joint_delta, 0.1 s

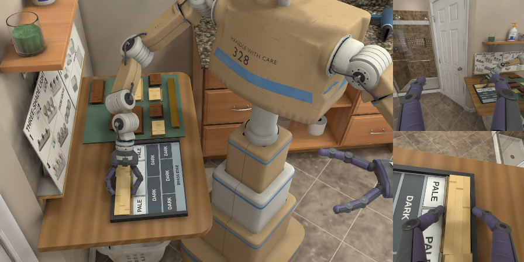R joints 46 33 -69 72 -35 -21 140, 510 -206 35, 45 32 -83, 73 -67 14, 54, tips 0 -36 146, 0 35 147. L joints -3 52 53 113 -75 32 155, 371 378 467, 65 -76 -7, -76 -65 2, 126, tips 0 75 146, 0 -74 147. Torso joints 652. Base. Camera 952 498 1119, -54 -46 -71, -66 75 1

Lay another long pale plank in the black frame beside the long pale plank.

R506496501479497514492501t500500500i500500500
